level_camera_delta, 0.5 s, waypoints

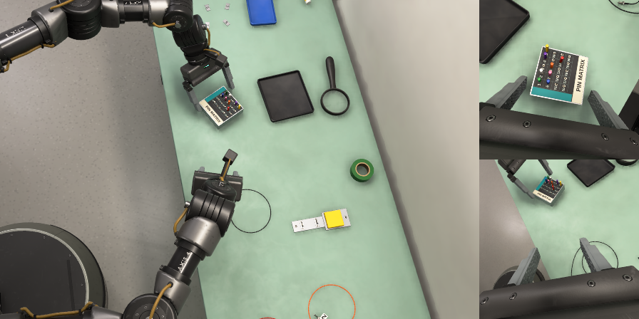R 72 1402 531, 7 79 60, 99 0 -11, 70. L 64 1529 812, 36 82 -44, -77 0 -64, 106. Camera 1566, 8 92 38, 100 -9 0

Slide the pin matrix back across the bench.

R500500500500500500500 L472439533500500500500
